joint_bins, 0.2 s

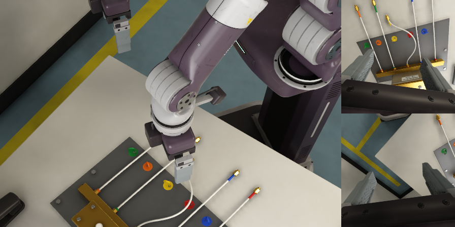R joints -26 18 9 98 0 55 26, 413 -13 211, 0 0 -100, 0 100 0, 94. L joints 17 11 16 106 0 47 -17, 399 297 184, 0 0 -100, 0 100 0, 94. Torso joints 722. Base. Camera 547 692 1008, -18 -49 -85, -94 35 0

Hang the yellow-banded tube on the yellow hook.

128 128 128 128 128 128 128 255 128 128 128 128 128 128 128 255 128 128 160 109
